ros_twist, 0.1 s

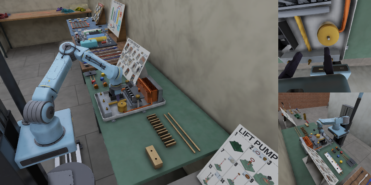R 490 66 90, 1 0 -100, 12 -99 1, 64. Base. Camera 284 -844 772, 30 77 -57, 92 -38 -3

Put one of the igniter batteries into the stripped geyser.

twist: {linear: {x: -0.016, y: 0.112, z: 0.013}, angular: {x: 0.01, y: -0.01, z: 1.81}}
gripper: {position: 0.060}
cmd_vel: {linear: {x: 0.000, y: 0.000}, angular: {z: 0.00}}
